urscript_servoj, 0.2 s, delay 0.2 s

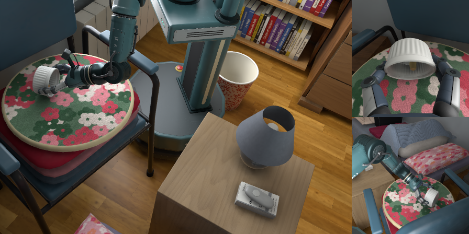R joints 1 -67 69 78 -77 70 -121, 549 267 720, 84 -37 -40, -43 -90 -8, 79, tips 0 -49 123, 10 44 123, -10 46 123. Torso joints 512. Camera 474 1007 1468, -28 -56 -78, -95 28 14
servoj([0.0209, -1.1689, 1.2018, 1.3591, -1.3455, 1.2223, -2.1053])
rq_move(65)
set_thumb([0.000, -0.049, 0.123])
set_index([0.010, 0.044, 0.123])
set_middle([-0.010, 0.046, 0.123])
set_torso([0.512])

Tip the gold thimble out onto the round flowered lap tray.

servoj([-0.0060, -1.1761, 1.2845, 1.3585, -1.4525, 1.3377, -2.0788])
rq_move(101)
set_thumb([0.000, -0.011, 0.118])
set_index([0.010, 0.013, 0.119])
set_middle([-0.010, 0.014, 0.119])
